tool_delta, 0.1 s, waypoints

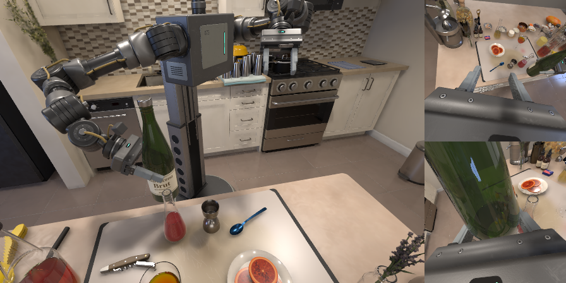R -150 354 420, 88 47 -6, -7 0 -100, 81. L 184 134 565, -13 64 -75, -98 0 18, 62. Camera 535, -2 55 84, 100 3 0

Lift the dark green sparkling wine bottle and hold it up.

R539458548502501499490 L499501508499501501500
